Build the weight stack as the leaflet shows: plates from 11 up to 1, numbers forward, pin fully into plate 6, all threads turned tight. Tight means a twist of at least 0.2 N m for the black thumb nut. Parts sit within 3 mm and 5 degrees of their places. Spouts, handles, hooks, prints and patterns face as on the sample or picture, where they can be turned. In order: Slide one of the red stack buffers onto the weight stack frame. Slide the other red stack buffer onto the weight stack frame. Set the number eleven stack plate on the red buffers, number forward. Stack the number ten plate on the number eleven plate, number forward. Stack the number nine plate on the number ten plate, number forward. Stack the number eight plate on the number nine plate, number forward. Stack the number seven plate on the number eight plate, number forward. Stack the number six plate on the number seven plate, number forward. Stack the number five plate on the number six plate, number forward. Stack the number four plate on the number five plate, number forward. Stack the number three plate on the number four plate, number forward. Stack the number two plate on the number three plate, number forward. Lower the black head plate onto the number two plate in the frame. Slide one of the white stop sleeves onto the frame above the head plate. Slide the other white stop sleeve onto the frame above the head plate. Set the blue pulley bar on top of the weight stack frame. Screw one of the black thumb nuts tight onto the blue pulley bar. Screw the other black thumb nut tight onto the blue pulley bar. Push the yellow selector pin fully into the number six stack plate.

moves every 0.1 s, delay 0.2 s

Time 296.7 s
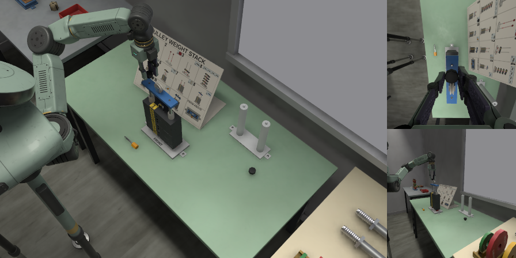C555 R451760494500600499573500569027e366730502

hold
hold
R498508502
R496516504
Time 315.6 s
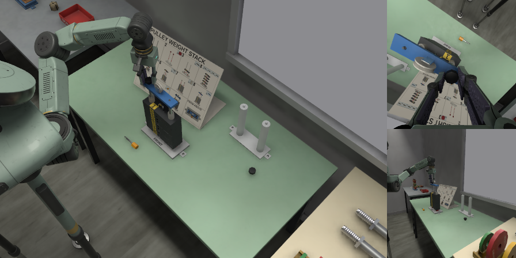C555 R449770496500600500412500548027e366742508

R499500500500556500500e502505502
R499500500500536500500
hold
hold
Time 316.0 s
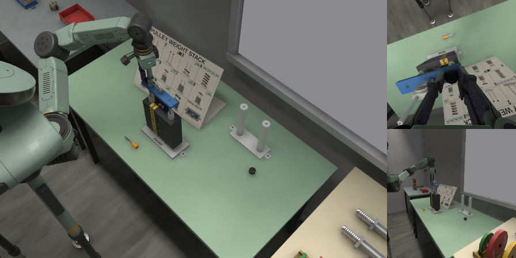C555 R449770496500600500472500596027e367744509

R499500500500500500500
hold
R499500500500500500510
R499500500500500500509
hold
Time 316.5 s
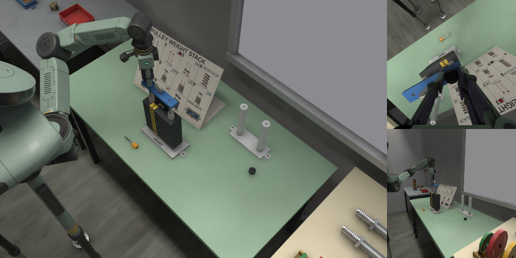C555 R449770496500600500478500598027e367744509

R500500500
R501499500500495500500
R501496500500476500500
R500492500500455500500e491474487
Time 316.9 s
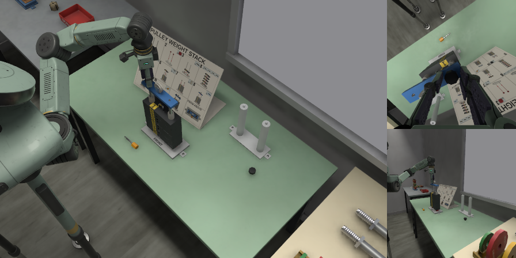C555 R449770496500600500476500597037e367744509

R499491501500444500500e488468483
R498491501500442500500e490473484
R498494502500442500500e493486491
R498498503500441500500e497496497
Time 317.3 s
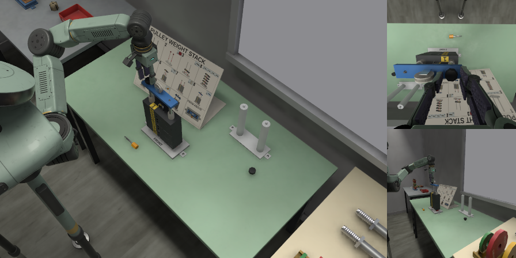C555 R449767496500600500418500557037e363733503

R499500502500442500500e500504502
R499500501500442500500e500502501
R500500500500442500500e499499499
R500500500500442500500e500500500
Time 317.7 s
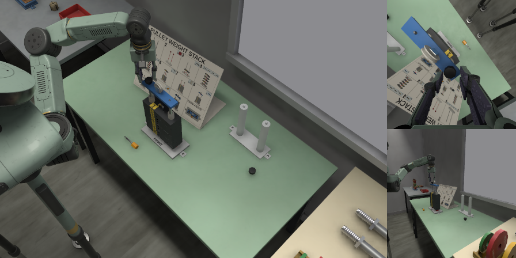C555 R448766497500600500403500475037e362732503

R500500500500441500500e500500500
R500500500500441500500e499497499
R500500500500441500500e500499500
R500500499500442500500e502503502
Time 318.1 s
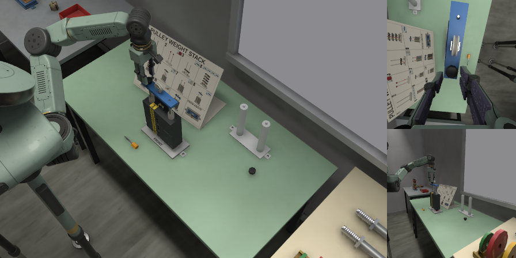C555 R448766497500600500454500411037e362732502

R500500500500441500500e501503502
R500500500500441500500e500498499
R500500500500440500500e500499499
R500500500500441500500e500501500
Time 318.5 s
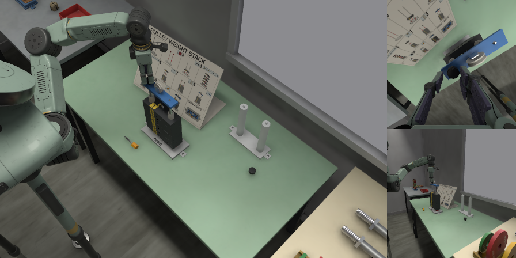C555 R448766497500600500536500407037e362732503

R500500500500441500500e500498499
R500500500500441500500e500498499
R501500498500441500500e502502502
R502501498500442500500e503503502
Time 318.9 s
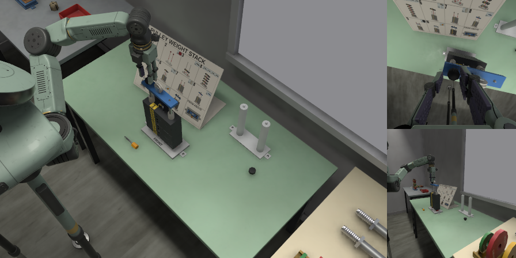C555 R448766497500600500594500466037e362731502

R502504498500442500500e501500500
R501507498500442500500e499501500
R501509499500441500500e498500500
R501509500499445500500e497499499
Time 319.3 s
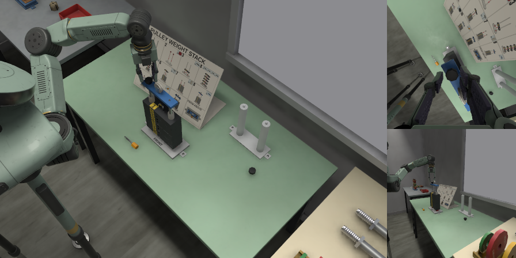C555 R449768496500600500588500547037e362732503

R500506500499465500500e498499499
R500502500500487500500
R500500500
hold
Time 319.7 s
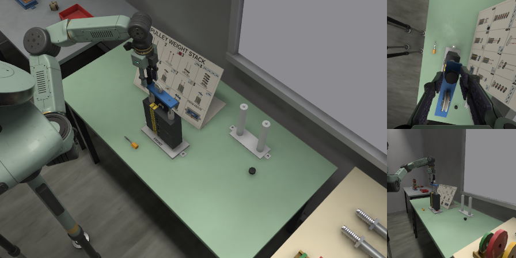C555 R449770496500600499553500585037e362732502

R500500500500500500463
hold
hold
hold
hold
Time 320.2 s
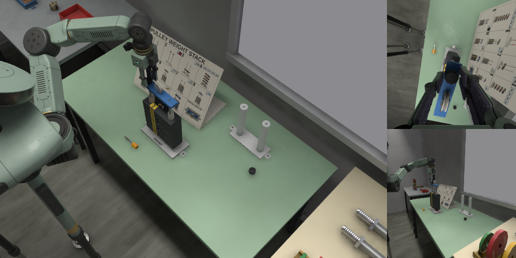C555 R449770496500600500553500585029e362732502

hold
hold
hold
R500500500500504500500
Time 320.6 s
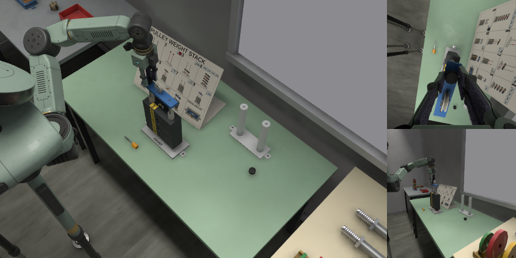C555 R449770496500600500553500585028e362732502

R500500500500524500500
R500500500500545500500
R500500500500557500500
R500500500500558500500
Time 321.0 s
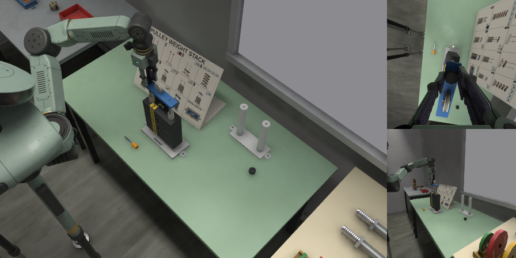C555 R449770496500600500570500571027e363736505

R500500500500559500500e506515508
R500500500500558500500e500502501
R500500500500559500500e498497498
R500500500500559500500e500501500
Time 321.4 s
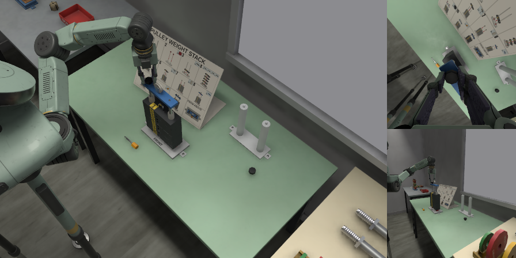C555 R449770496500600500600500496027e366742508

R500500500500559500500e500500500
R500500500500558500500e500501501
R499500500500559500500e499502501
R499500500500559500500e498498499
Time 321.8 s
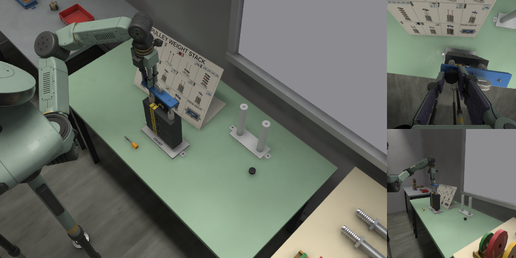C555 R449770496500600500563500422027e366742508

R499500500500559500500e500501500
R499500500500558500500e500502501
R499500500500559500500e499499499
R499500500500558500500e499498499
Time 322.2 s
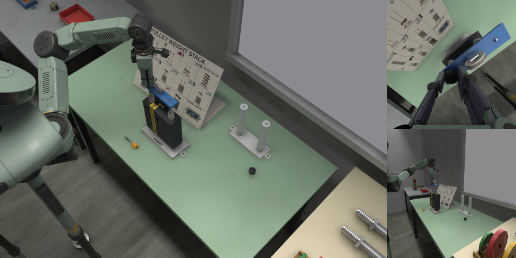C555 R449771496500600500483500401027e366742508

R499500500500558500500e500500500
R499500500500558500500e498498499
R499500500500558500500e500502501
R499500500500559500500e501502501
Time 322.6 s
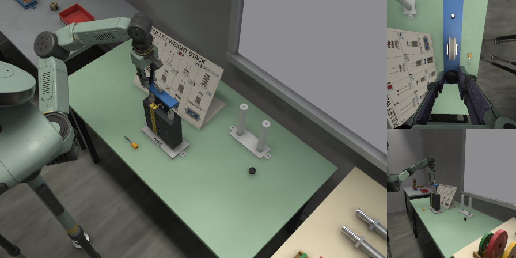C555 R449771496500600500416501446027e366742508

R499500500500559500500e499499499
R499500500500558500500e499498499
R499500500500559500500e500500500
R499500500500558500500e500500500
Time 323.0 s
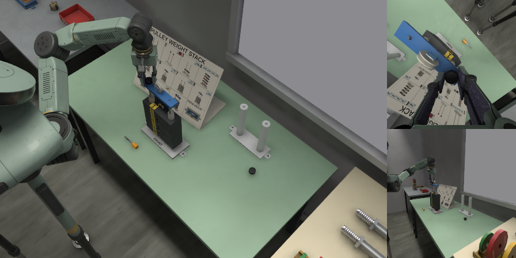C555 R449771496501600500404501528027e365742508

R499500500500558500500e502505502
R499500500500554500500
R500500500500536500500
hold
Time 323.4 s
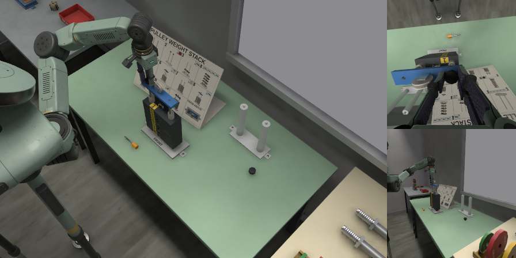C555 R449771496500600500456501590027e367745509

hold
R500500500500500500500
R499500500500500500510
R500500500500500500509
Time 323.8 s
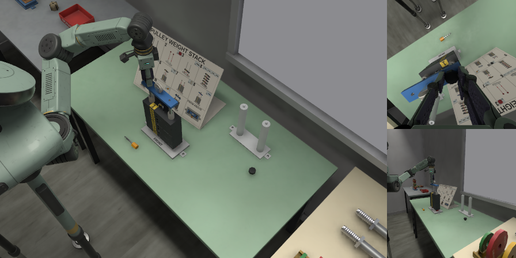C555 R449771496500600499476501597027e368747510

hold
hold
R500499500500496500500
R500496500500477500500e494484493
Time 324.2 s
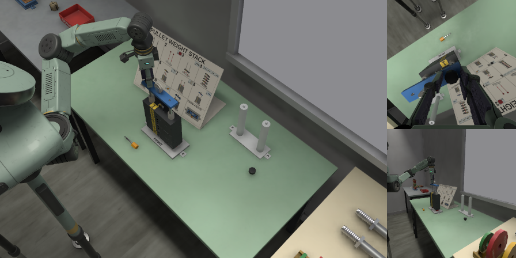C555 R449771496500600499476501597037e368747510

R499492500500455500500
R499490500500444500500
R499491501500442500500
R498494503500441500500e491480488
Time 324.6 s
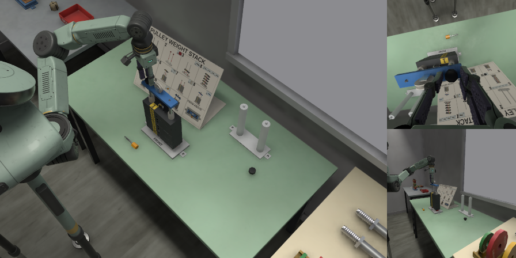C555 R449768496500600500431500572037e365738506

R498498503500441500500e494490493
R499500502500442500500e496496497
R499500501500441500500e499500500
R500500500500442500500e500500500
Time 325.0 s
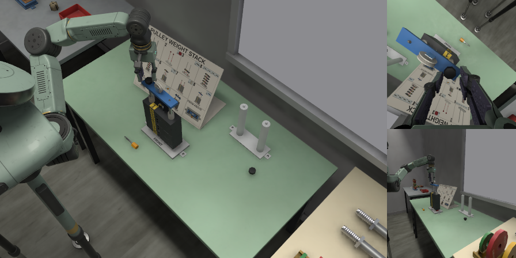C555 R448767497500600500400500495037e362732502

R500500500500442500500e500501501
R500500500500442500500e500500500
R500500500500442500500e501502501
R500500500500441500500e501501500
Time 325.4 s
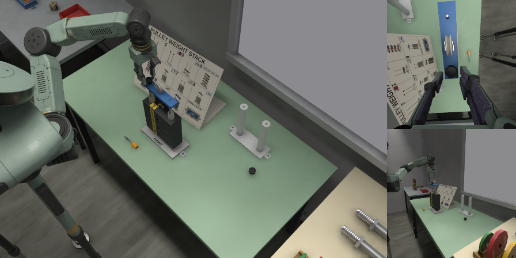C555 R448766497500600500437500422037e362732503

R500500500500441500500e500498499
R500500500500441500500e500498499
R500500499500441500500e500500500
R500500500500442500500e501503502
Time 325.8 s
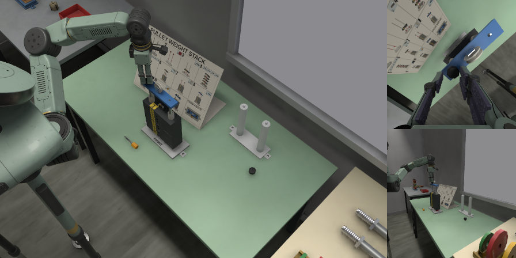C555 R448766497500600500517500401037e362732502

R500500500500442500500e500500500
R500500500500441500500e499500500
R500500500500441500500e501501501
R501500499500441500500e501498499
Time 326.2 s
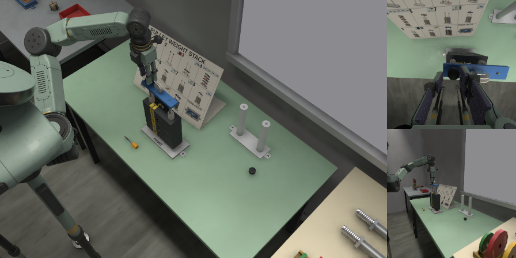C555 R448767497500600500585500447037e362732502

R502501498500441500500e502498499
R502504497500441500500e502503502
R502508498499441500500e502506504
R501509499499442500500e498500500
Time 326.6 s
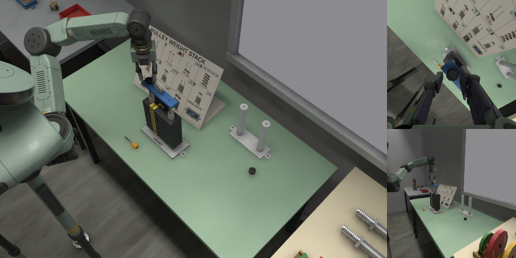C555 R449767496500600500596500529037e363732503

R500509500500445500463e494490493
R499505500500464500500
R500502500500487500500
R500500500
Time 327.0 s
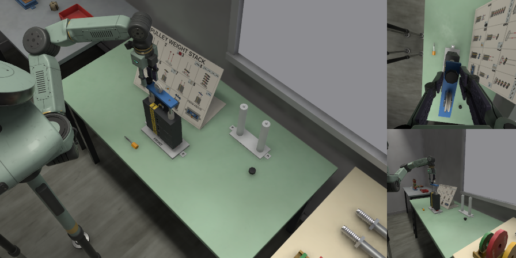C555 R449771496500600500553500585029e361730501

hold
hold
hold
hold
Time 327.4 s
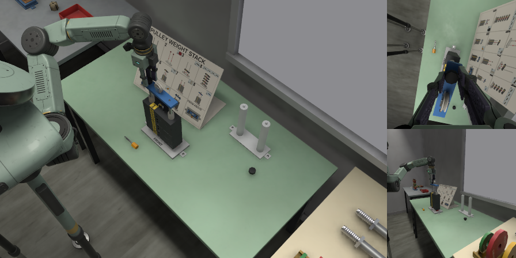C555 R449771496500600500552500586028e361730501

R500500500500504500500
R500500500500523500500
R500500500500544500500
R500500500500556500500e510529517
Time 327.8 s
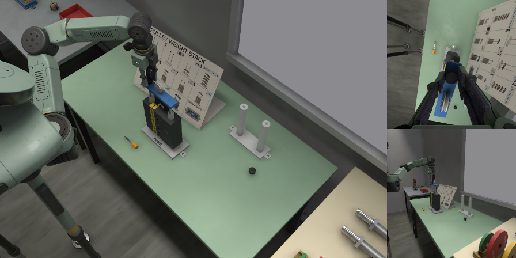C555 R449771496500600500562500578027e362731502

R500500500500558500500
R500500500500558500500e508519510
R500500499500558500500e504507504
R500500499500558500500e501501501
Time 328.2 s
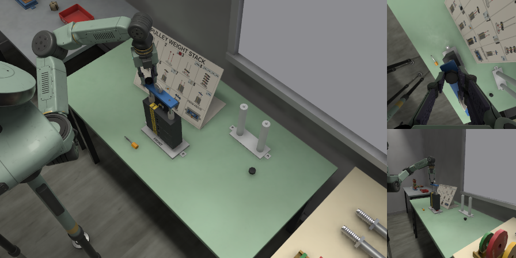C555 R449771496500600500600500508027e366741508

R500500499500558500500e500499500
R500500499500558500500e499500500
R499500499500558500500e499499499
R499500499500557500500e499499499
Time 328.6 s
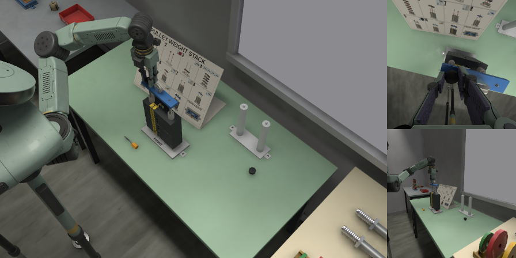C555 R449771496500600500564500423027e366742508

R499500499500557500500e501502501
R499500499500558500500e500501501
R499500499500558500500e498498499
R499500500500558500500e499501500
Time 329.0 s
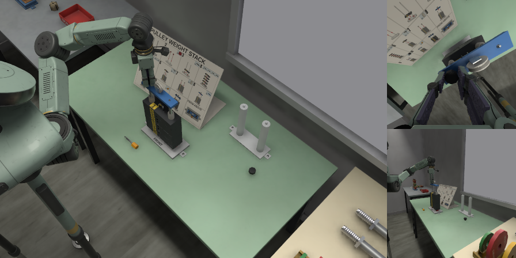C555 R449771496500600500497500400027e366742508

R499500500500558500500e499500500
R499500500500559500500e498498499
R499500500500554500500e499500500
R499500500500535500500
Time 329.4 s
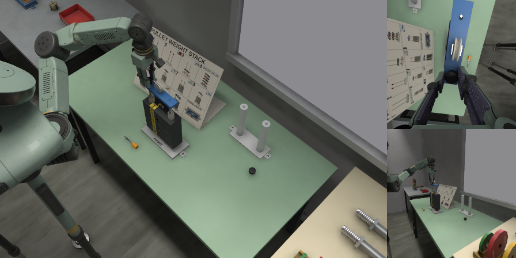C555 R449771496500600500424500435027e366742508

R499500500500516500500
hold
hold
R499500500500502500510
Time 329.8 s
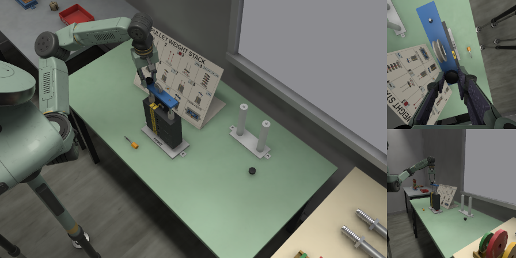C555 R449771496500600500408500461027e366743509

hold
R499500500500501500500
hold
R500499500
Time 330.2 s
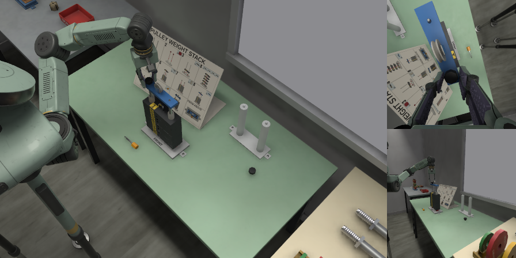C555 R449771496500600500408500462038e366743509

R500490501
R499479502500500500511
R498471502
R499469504
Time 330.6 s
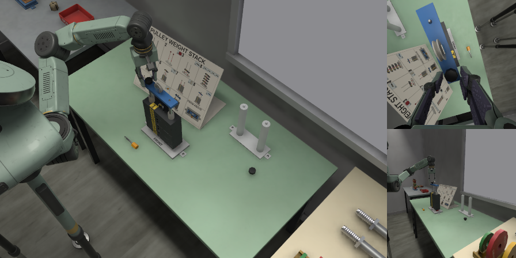C555 R449767497500600500408500462038e366741508

R503477513497499499500
R510488523494498497500
R517502536490498496500e511511506
R523513544487497495500e512509505
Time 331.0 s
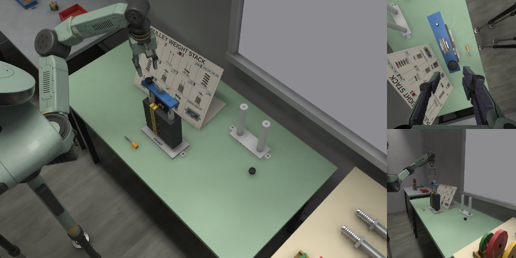C555 R450757502502600496408500461049e369738507

R527521549486496493500e516514507
R528525550486496492500e521521509
R530529548485495492500e529531511
R532533542484493491500e532537511
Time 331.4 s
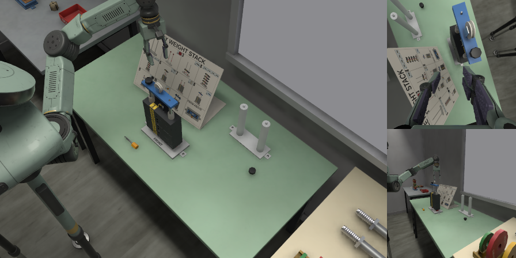C555 R461764521511596476410500457049e377745510

R533537528484491490500
R532538513484490489500
R529538493486488490500
R527537475489486491500
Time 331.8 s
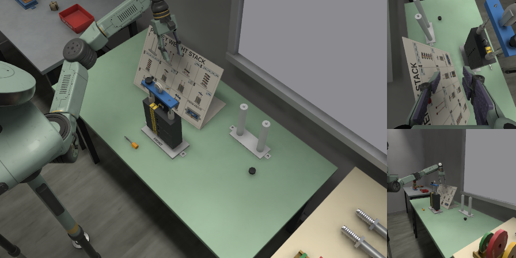C555 R474778534528585456415500447049e387760514

R527537462495481495500
R526535457501477500500
R526533457506473507500
R524530460509472513500
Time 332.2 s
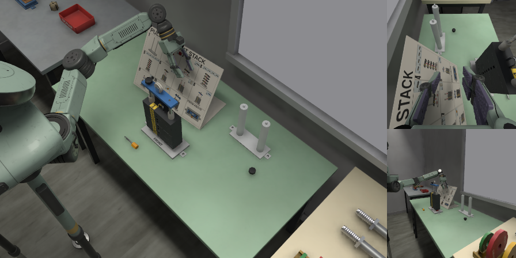C555 R485794521544580459432500427049e378774516

R522526465511473518500
R520523468510474521500
R519521470508475523500
R517519472506476523500
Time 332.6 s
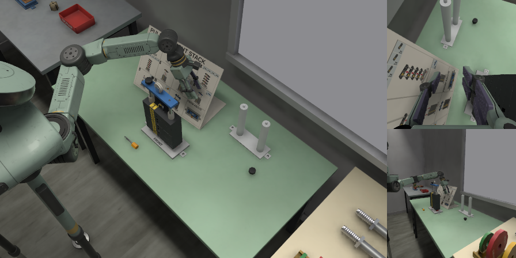C555 R495805506534593487465499406049e384761514

R514515477504479520500
R511512481503483516500
R508509487501488512500
R505506491500492508500
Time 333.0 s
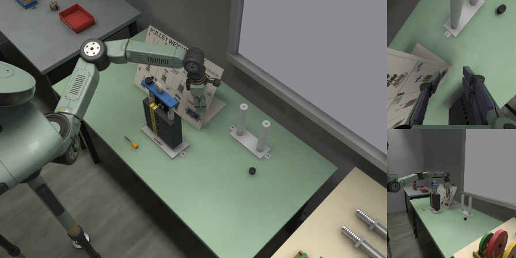C555 R501812496507600499495500400049e406752508

hold
hold
hold
R501500500
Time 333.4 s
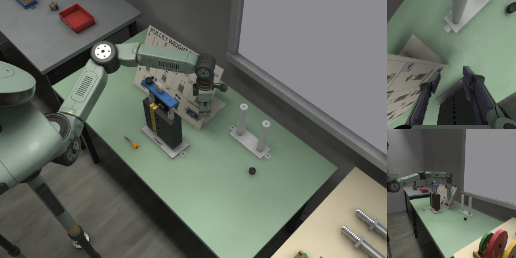C555 R502813494500600500502500400049e412752505

hold
B500497500
B500493500
B500487500
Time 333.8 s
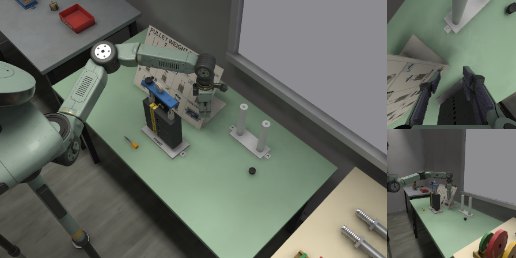C555 R502813494500600500502500400049e413752505

R500500499 B500481500
B500475500
B500470500
B500467500
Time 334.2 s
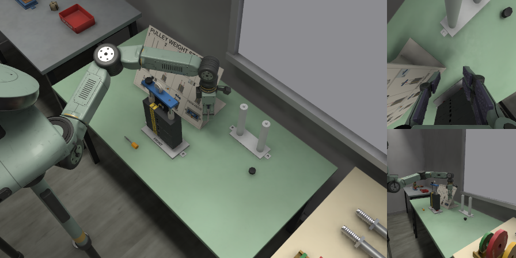C555 R507813488500600499502499400049e417752500

B500463500
B500460500
B500459500
B500457500
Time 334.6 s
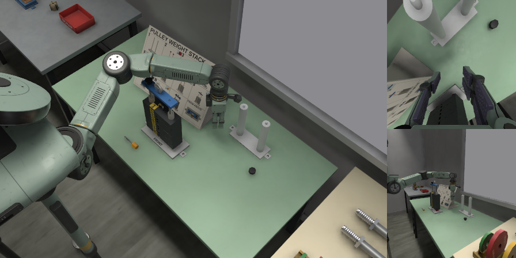C555 R518813477500600500502500400049e428752489

B500456500
B500455500
B500457500
B499458500
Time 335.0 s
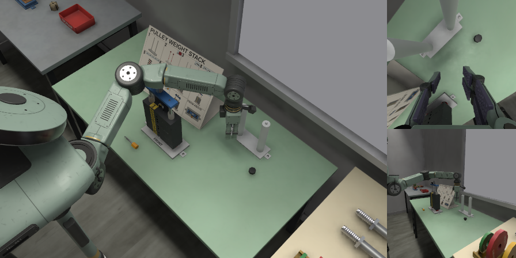C555 R530813464500600500502500400049e440752476

B499461500
B500464500
B500467500
B500471500
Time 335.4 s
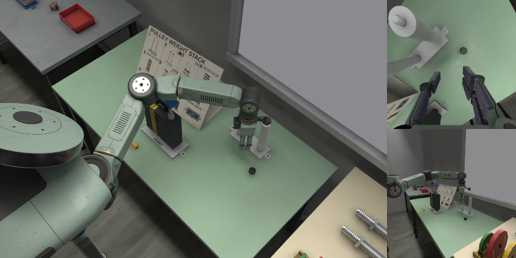C555 R542813452500600500502500400049e452752463

B500476500
B500481500
B500487500
B500492500
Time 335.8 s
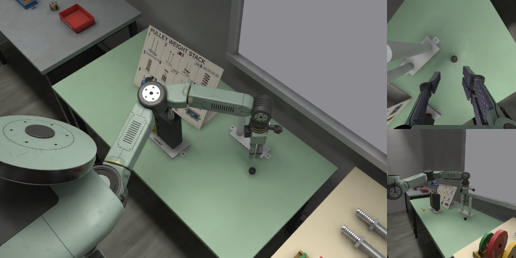C555 R549813444500600500502500400049e459752456

hold
hold
hold
hold
